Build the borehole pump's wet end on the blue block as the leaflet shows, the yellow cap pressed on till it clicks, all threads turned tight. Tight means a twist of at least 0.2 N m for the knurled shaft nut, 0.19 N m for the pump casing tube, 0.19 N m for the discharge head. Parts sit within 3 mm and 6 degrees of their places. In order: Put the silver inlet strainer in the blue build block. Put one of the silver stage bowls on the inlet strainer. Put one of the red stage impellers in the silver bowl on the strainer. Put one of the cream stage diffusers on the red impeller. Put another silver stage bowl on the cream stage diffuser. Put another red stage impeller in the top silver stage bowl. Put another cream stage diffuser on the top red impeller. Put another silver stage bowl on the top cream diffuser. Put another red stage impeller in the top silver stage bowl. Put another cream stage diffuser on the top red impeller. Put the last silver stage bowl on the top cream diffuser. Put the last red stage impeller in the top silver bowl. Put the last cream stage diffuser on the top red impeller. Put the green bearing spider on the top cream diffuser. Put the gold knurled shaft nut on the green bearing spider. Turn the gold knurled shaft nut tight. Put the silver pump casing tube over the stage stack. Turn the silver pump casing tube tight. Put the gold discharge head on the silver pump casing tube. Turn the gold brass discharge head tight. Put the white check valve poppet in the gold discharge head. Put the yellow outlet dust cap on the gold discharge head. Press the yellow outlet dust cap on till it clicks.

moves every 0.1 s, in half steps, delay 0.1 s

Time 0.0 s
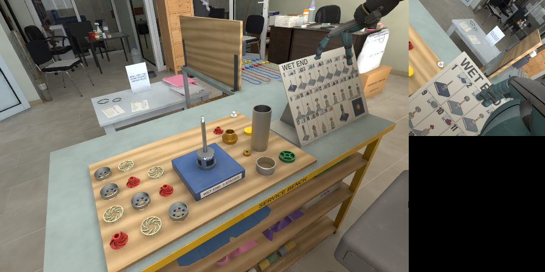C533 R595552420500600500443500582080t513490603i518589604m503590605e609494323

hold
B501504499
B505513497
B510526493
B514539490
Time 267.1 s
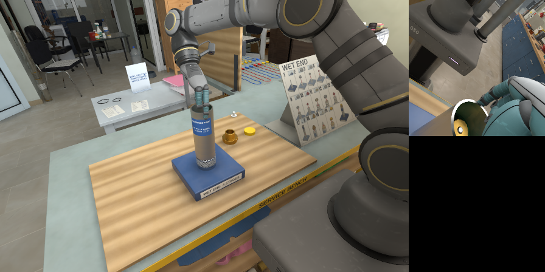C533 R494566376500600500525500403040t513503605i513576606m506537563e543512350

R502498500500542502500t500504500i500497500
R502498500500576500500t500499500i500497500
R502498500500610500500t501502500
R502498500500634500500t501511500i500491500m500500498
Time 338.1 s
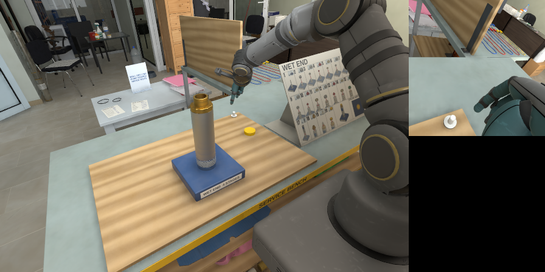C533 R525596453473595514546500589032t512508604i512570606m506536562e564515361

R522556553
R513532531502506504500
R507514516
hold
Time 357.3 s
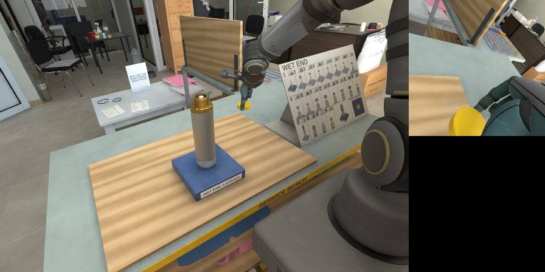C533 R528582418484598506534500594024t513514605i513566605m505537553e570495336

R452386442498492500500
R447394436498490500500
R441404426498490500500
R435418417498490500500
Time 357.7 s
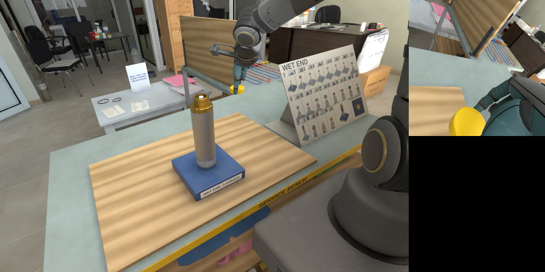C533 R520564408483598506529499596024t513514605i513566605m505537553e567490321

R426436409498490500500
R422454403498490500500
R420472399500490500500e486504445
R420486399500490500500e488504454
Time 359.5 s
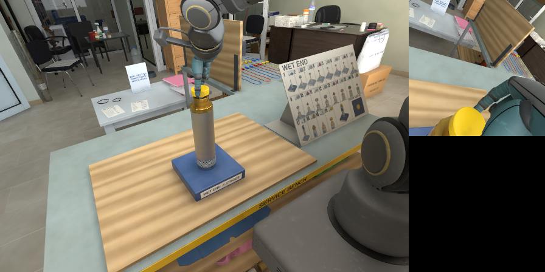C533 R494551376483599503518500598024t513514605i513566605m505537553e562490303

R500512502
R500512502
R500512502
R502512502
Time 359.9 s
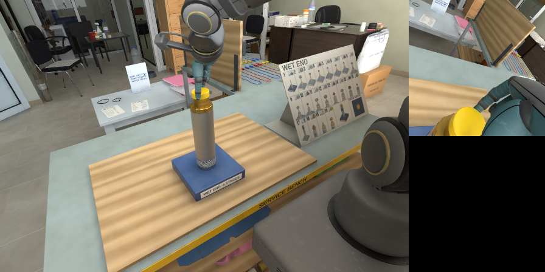C533 R494553376483599503518500598024t513514605i513566605m505537553e562490304

R502510502
R502508502
R500504502
hold
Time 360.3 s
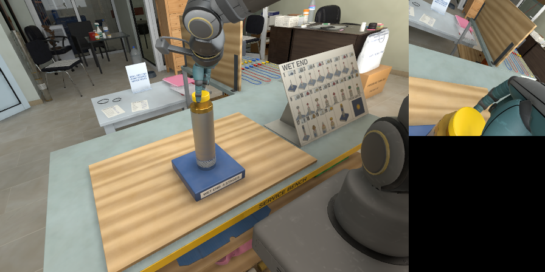C533 R494555376483599503518500598024t513514605i513566605m505537553e562490304

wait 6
Rt500505499i500495499
R502498504t499500500i500499500
Rt500499500i500501500
R502496502t500499500i500502500
R500492502500500494500t500498500i500503500
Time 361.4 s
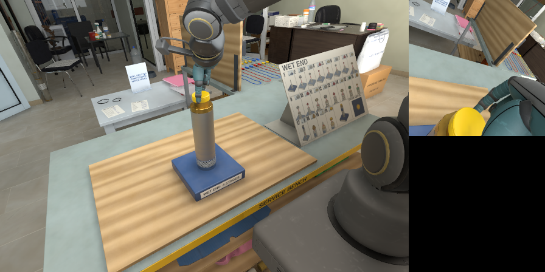C533 R494555376483599503518500598026t513512605i512566605m505537553e562490305

R498488502498500488500t500498500i500503500
R498482502497500482500t500497500
R498480504495500478500m500499503
R498480502497500478500m500499506
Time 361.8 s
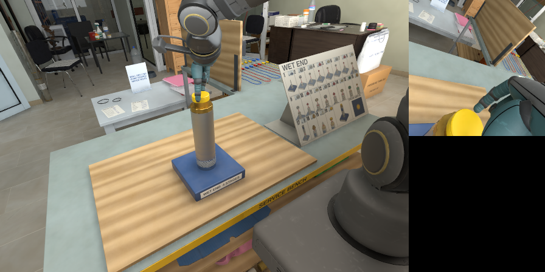C533 R494554376488599502518500598030t513510605i512569605m505537553e563490308

R498482504497500482500m500499506
R498488504498500488500m500500505
Rm500500504
hold
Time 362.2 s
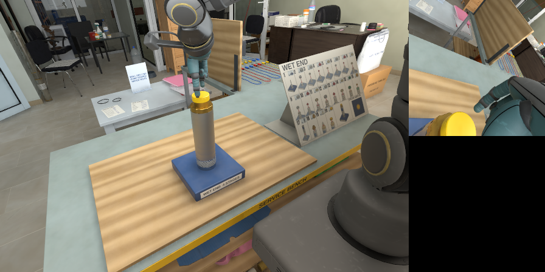C533 R494551376499600500518500598031t513509605i512570605m505536559e564490319

Rm500500502
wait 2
Rt500505500i500494500
Rt500511500i500489500
Rt500511500i500488500
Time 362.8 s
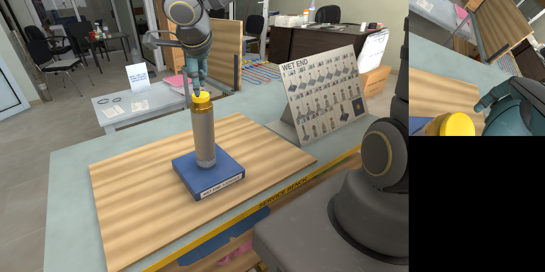C533 R494550376500600500518500598030t513509605i512569605m505536562e564490321

Rt500511500i500489500
Rt500504500i500494500
Rt500504500i500496500
Rt500503499i501496499
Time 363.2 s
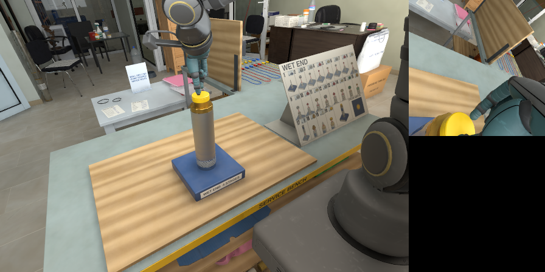C533 R494550376500600500518500598012t513521605i512556606m506536562e564490321

Rt501510497i502490497m500500499
Rt500501500i500498500m500500501
Rt500506499i500494499m500500499
Rt500510497i501491497m500500497
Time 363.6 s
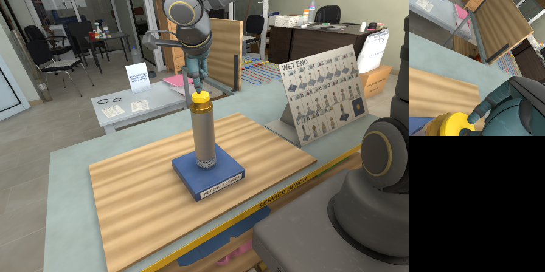C533 R494550376500600500518500598003t513527604i514550604m506536562e564490321

R502502502t499498501i499504501m500500501
hold
R502504502m500500502
R500506502
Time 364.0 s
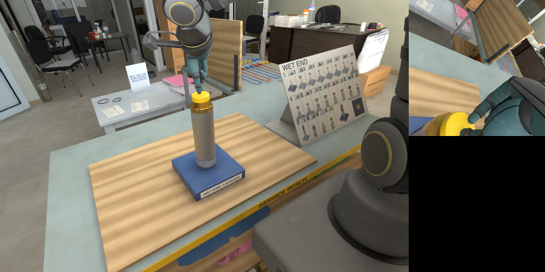C533 R494551376500600500518500598004t512527604i513551605m506536562e564490320

R500508502i500501500
R500510502
R502510502
R502512500
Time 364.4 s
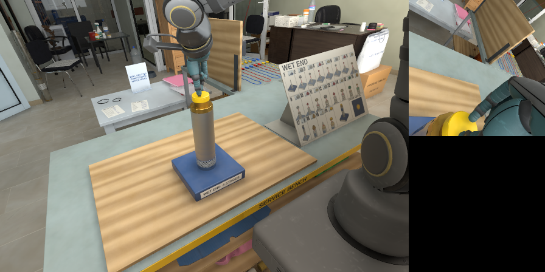C533 R494552376500600500518500598007t512525605i513553605m506536562e564491321

R502512500t501500500
R502516500
R502520502
R500522502t501500500
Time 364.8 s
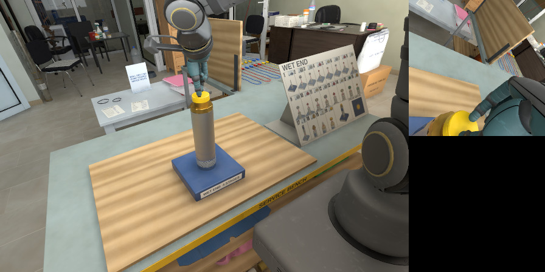C533 R494552376499600500518500598007t512525605i513553605m506536562e564491321

R500524502i500501500
hold
R502524502t501500500
hold
hold
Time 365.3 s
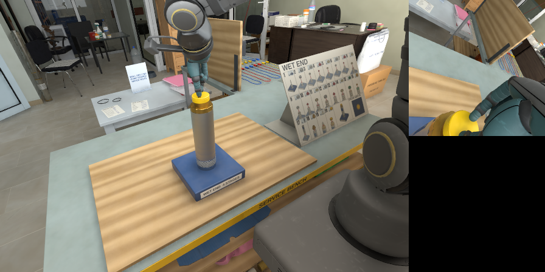C533 R494553376499600500518500598007t512525604i513554605m506536562e564491322

Rt501503500i500498500
Rt501507498i501494498m500500498
R500520502t501509498i501492498
R502500500t501502500i501499500
R504474500t500486502i499516502m500500501
R517446483t501474501i499528502
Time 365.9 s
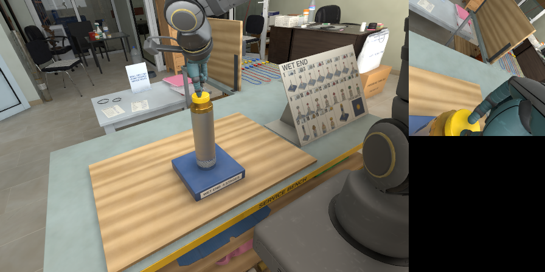C533 R494553375499600499518501598002t512527603i514549604m506536561e564491322

R530424455502500498500t500476500i499525500
R545424424
R550436408
R548450412i500502500
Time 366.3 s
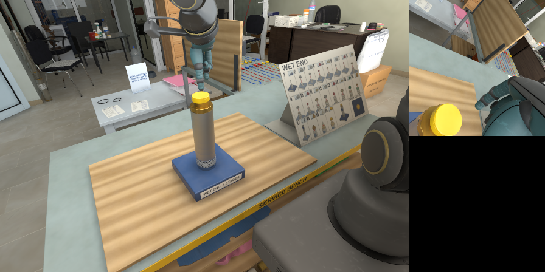C533 R498544370501600500518500598040t513503605i512576605m506536562e562490302

R543462428
R528478455
R515490477498500500500
R506496494
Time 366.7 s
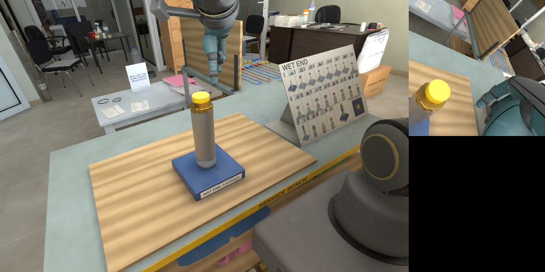C533 R505537357500600501518499598044t513501604i512579605m506536562e565494284

hold
hold
hold
hold
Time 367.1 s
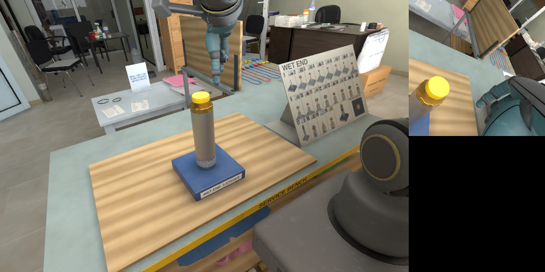C533 R505536356500600500518500598044t513501604i512578605m506536562e566495283

hold
hold
hold
hold
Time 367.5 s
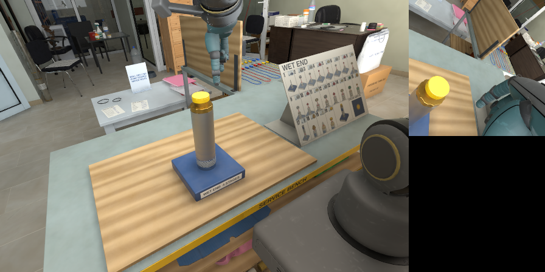C533 R505536356500600500518500598044t513501604i512578605m506536562e566495283

hold
hold
hold
hold
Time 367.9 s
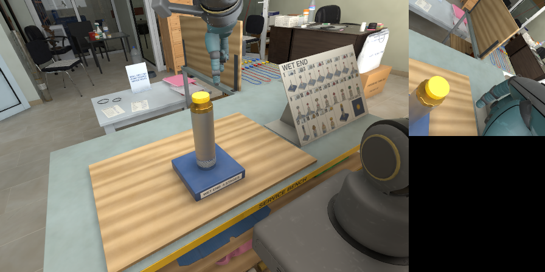C533 R505536356500600500518500598044t513501604i512578605m506536562e566495283

done
